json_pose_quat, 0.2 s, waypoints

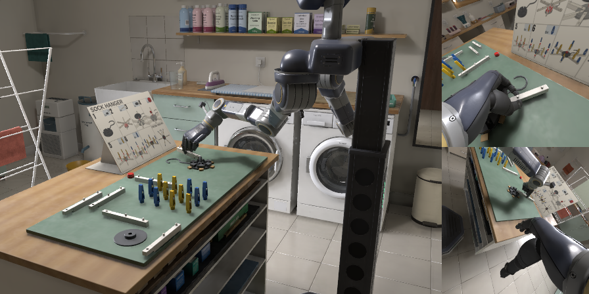R 270 -402 172, 0 0 -100, 71 71 0, 96, tips 15 -12 123, 21 106 124, 4 106 125, -13 107 122, -28 104 102. L 623 -86 55, 34 -14 -93, -43 -90 -2, 2, tips 15 -35 124, 16 -60 125, 7 -45 63, -10 -42 56, -22 -42 51. Base. Camera -248 1390 603, 42 -86 -30, -90 -43 -1
{"right": {"position": [0.270, -0.402, 0.172], "rotation": [0.001, 0.381, 0.924, 0.002], "gripper": 0.096, "thumb": [0.015, -0.012, 0.123], "index": [0.021, 0.106, 0.124], "middle": [0.004, 0.106, 0.125], "ring": [-0.013, 0.107, 0.122], "little": [-0.028, 0.104, 0.102]}, "left": {"position": [0.623, -0.086, 0.055], "rotation": [0.031, 0.958, -0.218, 0.186], "gripper": 0.002, "thumb": [0.015, -0.035, 0.124], "index": [0.016, -0.060, 0.125], "middle": [0.007, -0.045, 0.063], "ring": [-0.010, -0.042, 0.056], "little": [-0.022, -0.042, 0.051]}, "base": [0.000, 0.000, 0.000]}

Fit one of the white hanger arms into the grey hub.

{"left": {"position": [0.623, -0.087, 0.050], "gripper": 0.000, "thumb": [0.015, -0.045, 0.121], "index": [0.017, -0.051, 0.122], "ring": [-0.011, -0.042, 0.056], "little": [-0.021, -0.041, 0.052]}}
